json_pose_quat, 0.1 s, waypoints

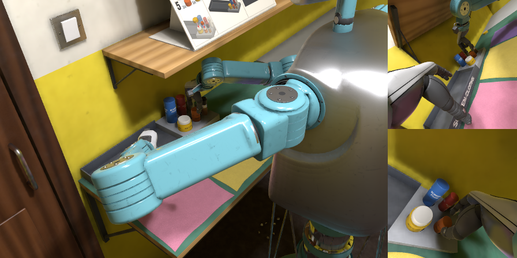R 564 -53 90, 7 -2 -100, 94 -33 7, 25, tips 15 19 124, 15 75 125, 6 44 74. L 459 244 117, 27 -26 -93, -68 63 -37, 96, tips 15 12 123, 21 -106 124, 4 -106 125. Base. Camera -217 738 813, 57 -57 -60, -75 -66 -9
{"right": {"position": [0.564, -0.053, 0.090], "rotation": [0.027, 0.814, 0.580, 0.021], "gripper": 0.025, "thumb": [0.015, 0.019, 0.124], "index": [0.015, 0.075, 0.125], "middle": [0.006, 0.044, 0.074]}, "left": {"position": [0.459, 0.244, 0.117], "rotation": [0.075, -0.391, 0.900, -0.175], "gripper": 0.096, "thumb": [0.015, 0.012, 0.123], "index": [0.021, -0.106, 0.124], "middle": [0.004, -0.106, 0.125]}, "base": [0.000, 0.000, 0.000]}

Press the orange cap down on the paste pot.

{"right": {"position": [0.564, -0.053, 0.098], "rotation": [0.028, 0.814, 0.580, 0.024], "thumb": [0.015, 0.018, 0.124], "index": [0.015, 0.074, 0.125]}, "left": {"rotation": [0.076, -0.394, 0.899, -0.175]}}
